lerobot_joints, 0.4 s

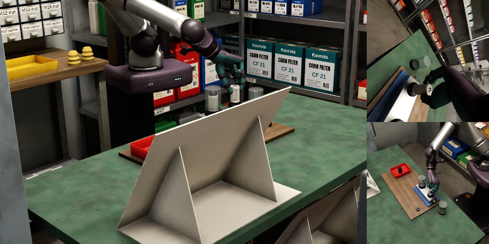R joints 55 48 71 102 -6 40 -103, 539 76 120, 40 7 -91, -15 99 0, 22, tips 15 27 124, 24 64 125, 7 64 126, -10 42 56, -22 42 51. Torso joints 638. Base. Camera 1926 -962 629, -81 49 -34, 53 85 -3
{"j1.pos": 55.4, "j2.pos": 47.8, "j3.pos": 70.7, "j4.pos": 102.1, "j5.pos": -6.1, "j6.pos": 40.3, "j7.pos": -103.1, "grip.pos": 23, "thumb_x.pos": 15.4, "thumb_y.pos": 26.7, "thumb_z.pos": 124.4, "index_x.pos": 24.3, "index_y.pos": 64.3, "index_z.pos": 125.4, "middle_x.pos": 6.5, "middle_y.pos": 63.8, "middle_z.pos": 125.8, "ring_x.pos": -9.8, "ring_y.pos": 42.2, "ring_z.pos": 56.4, "little_x.pos": -22.0, "little_y.pos": 41.7, "little_z.pos": 51.3, "t1.pos": 638.4, "forward.pos": 0.0, "left.pos": 0.0, "turn_left.pos": 0.0}

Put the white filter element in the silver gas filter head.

{"j1.pos": 55.1, "j2.pos": 48.5, "j3.pos": 70.0, "j4.pos": 102.5, "j5.pos": -6.6, "j6.pos": 39.3, "j7.pos": -103.4, "grip.pos": 8, "thumb_x.pos": 16.7, "thumb_y.pos": 41.2, "thumb_z.pos": 120.9, "index_x.pos": 23.0, "index_y.pos": 56.8, "index_z.pos": 123.4, "middle_x.pos": 6.2, "middle_y.pos": 55.2, "middle_z.pos": 122.6, "ring_x.pos": -9.9, "ring_y.pos": 41.5, "ring_z.pos": 56.5, "little_x.pos": -21.4, "little_y.pos": 40.8, "little_z.pos": 52.0, "t1.pos": 638.4, "forward.pos": 0.0, "left.pos": 0.1, "turn_left.pos": 0.0}
